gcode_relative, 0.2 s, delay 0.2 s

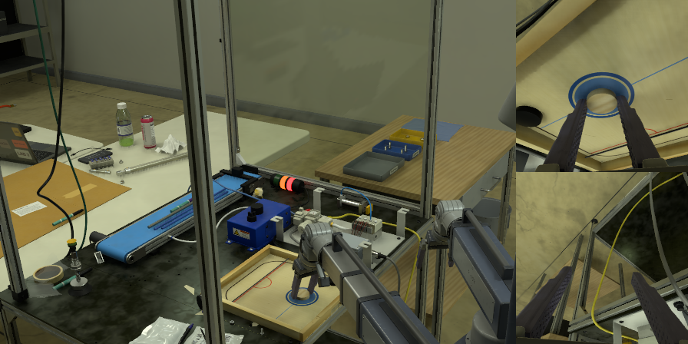R 364 -574 24, 27 -34 -90, 79 61 0, 80. L 607 -251 20, 35 -20 -92, 48 87 0, 40. Camera -259 1033 1032, 57 -73 -39, -80 -60 -5

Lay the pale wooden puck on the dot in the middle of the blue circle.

T1 G91 G1 X0.1 Y0.0 Z0.0
T2 G91 G1 X0.0 Y0.1 Z0.0 A0.0 B0.0 C0.0 S53.8
